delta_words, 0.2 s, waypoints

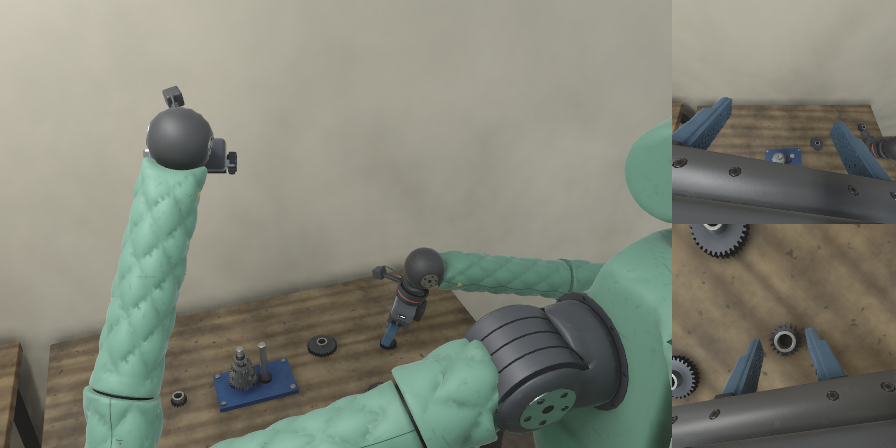R 100 994 1152, -34 94 9, 28 0 96, 48. L -247 470 971, -14 59 80, 99 8 11, 110. Camera 1852, -1 52 86, 100 2 0

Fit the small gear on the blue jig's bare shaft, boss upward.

R down 10 tipaway 0 L right 0 tipaway 0
